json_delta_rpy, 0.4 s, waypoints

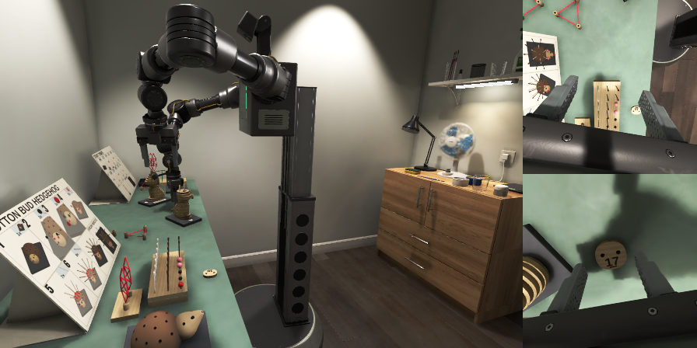R 456 -161 48, -1 1 -100, 31 -95 -1, 61. L 439 275 322, -3 -23 -97, -99 10 0, 78. Base. Camera 297 1176 480, -20 -96 -22, -98 20 2

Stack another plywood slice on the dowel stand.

{"right": {"position": {"x": 0.5, "y": -1.0, "z": -31.6}, "rotation": {"roll": -0.1, "pitch": -0.2, "yaw": -0.9}}, "left": {"position": {"x": -0.3, "y": 0.6, "z": 0.1}}}
